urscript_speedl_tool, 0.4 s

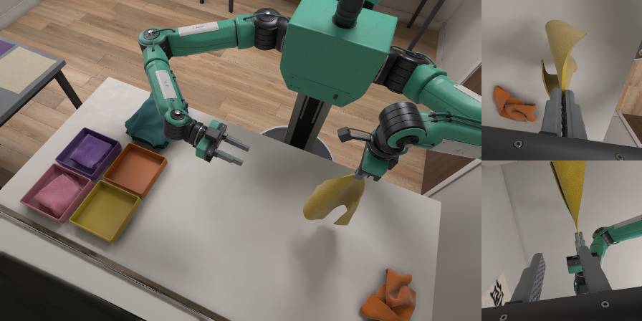R 32 701 426, 92 15 -37, 38 0 93, 41. L 337 653 346, 0 100 0, 41 0 91, 3. Base. Camera 1049, 3 86 50, 100 -4 0

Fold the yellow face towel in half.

speedl(in_tool([-0.012, -0.001, 0.027, 0.00, -0.06, 0.00]), a=5) # right
rq_move(160) # right
speedl(in_tool([0.103, -0.050, -0.015, 0.00, 0.00, 0.00]), a=5) # left
rq_move(247) # left
set_base([0.000, 0.000, 0.000])
